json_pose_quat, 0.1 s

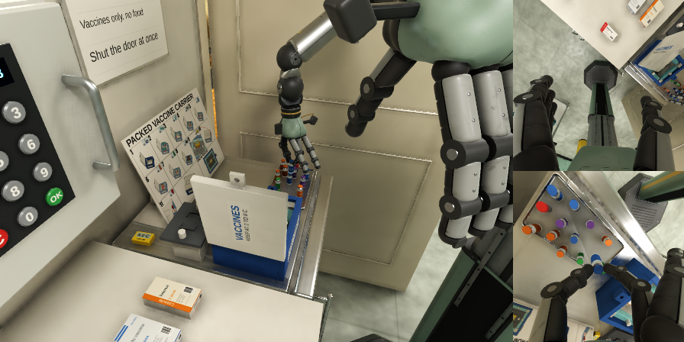R 226 -526 136, -3 15 -99, -23 96 16, 13, tips 0 -16 145, 23 98 133, 0 14 146, -23 98 133. L 405 61 527, 0 0 -100, 0 -100 0, 126, tips 0 76 145, 23 -74 147, 0 -74 147, -23 -74 147. Base. Camera 595 230 665, -26 -78 -57, -95 31 1
{"right": {"position": [0.226, -0.526, 0.136], "rotation": [0.005, 0.119, -0.990, -0.078], "gripper": 0.013, "thumb": [0.000, -0.016, 0.145], "index": [0.023, 0.098, 0.133], "middle": [0.000, 0.014, 0.146], "ring": [-0.023, 0.098, 0.133]}, "left": {"position": [0.405, 0.061, 0.527], "rotation": [0.001, -1.000, 0.000, 0.001], "gripper": 0.126, "thumb": [0.000, 0.076, 0.145], "index": [0.023, -0.074, 0.147], "middle": [0.000, -0.074, 0.147], "ring": [-0.023, -0.074, 0.147]}, "base": [0.000, 0.000, 0.000]}

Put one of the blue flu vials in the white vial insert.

{"right": {"position": [0.253, -0.492, 0.161], "rotation": [0.012, 0.140, -0.986, -0.093], "gripper": 0.009, "thumb": [0.000, -0.015, 0.145], "middle": [0.000, 0.012, 0.145]}, "left": {"position": [0.406, 0.061, 0.527], "rotation": [0.000, -1.000, 0.000, 0.001]}}
